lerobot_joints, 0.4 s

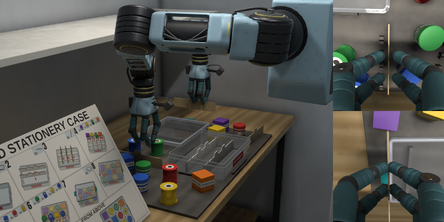R joints 82 49 -96 86 85 -78 -59, 524 -269 119, 0 0 -100, -10 99 0, 0, tips 19 -6 130, 19 7 130, -19 7 130, -19 -6 131. L joints 96 28 -119 92 95 -64 -22, 483 115 97, 0 0 -100, -13 99 0, 10, tips 19 13 131, 19 -13 131, -19 -13 131, -19 13 131. Torso joints 730. Base. Camera -291 1129 580, 54 -79 -30, -83 -56 -1
{"right_j1.pos": 82.0, "right_j2.pos": 49.4, "right_j3.pos": -95.9, "right_j4.pos": 86.0, "right_j5.pos": 85.4, "right_j6.pos": -77.5, "right_j7.pos": -58.6, "right_grip.pos": 0, "right_thumb_x.pos": 18.7, "right_thumb_y.pos": -6.4, "right_thumb_z.pos": 129.7, "right_index_x.pos": 18.6, "right_index_y.pos": 6.7, "right_index_z.pos": 130.3, "right_middle_x.pos": -18.6, "right_middle_y.pos": 6.9, "right_middle_z.pos": 130.4, "right_ring_x.pos": -18.6, "right_ring_y.pos": -6.1, "right_ring_z.pos": 130.6, "left_j1.pos": 95.9, "left_j2.pos": 28.0, "left_j3.pos": -119.1, "left_j4.pos": 91.6, "left_j5.pos": 95.2, "left_j6.pos": -63.5, "left_j7.pos": -21.5, "left_grip.pos": 9, "left_thumb_x.pos": 18.6, "left_thumb_y.pos": 13.3, "left_thumb_z.pos": 131.5, "left_index_x.pos": 18.6, "left_index_y.pos": -12.7, "left_index_z.pos": 130.6, "left_middle_x.pos": -18.6, "left_middle_y.pos": -12.8, "left_middle_z.pos": 130.7, "left_ring_x.pos": -18.6, "left_ring_y.pos": 13.1, "left_ring_z.pos": 130.9, "t1.pos": 730.1, "forward.pos": 0.0, "left.pos": 0.0, "turn_left.pos": 0.0}

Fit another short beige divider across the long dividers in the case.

{"right_j1.pos": 83.3, "right_j2.pos": 48.4, "right_j3.pos": -97.5, "right_j4.pos": 107.0, "right_j5.pos": 82.1, "right_j6.pos": -79.5, "right_j7.pos": -36.4, "right_grip.pos": 0, "right_thumb_x.pos": 18.7, "right_thumb_y.pos": 3.3, "right_thumb_z.pos": 125.0, "right_index_x.pos": 18.6, "right_index_y.pos": -10.2, "right_index_z.pos": 121.3, "right_middle_x.pos": -18.6, "right_middle_y.pos": -10.1, "right_middle_z.pos": 121.3, "right_ring_x.pos": -18.6, "right_ring_y.pos": 10.9, "right_ring_z.pos": 121.1, "left_j1.pos": 96.0, "left_j2.pos": 28.0, "left_j3.pos": -119.0, "left_j4.pos": 91.7, "left_j5.pos": 95.2, "left_j6.pos": -63.6, "left_j7.pos": -21.5, "left_grip.pos": 9, "left_thumb_x.pos": 18.6, "left_thumb_y.pos": 13.2, "left_thumb_z.pos": 131.5, "left_index_x.pos": 18.6, "left_index_y.pos": -12.6, "left_index_z.pos": 130.6, "left_middle_x.pos": -18.6, "left_middle_y.pos": -12.7, "left_middle_z.pos": 130.8, "left_ring_x.pos": -18.6, "left_ring_y.pos": 13.5, "left_ring_z.pos": 131.7, "t1.pos": 728.9, "forward.pos": -0.2, "left.pos": -0.3, "turn_left.pos": 0.0}
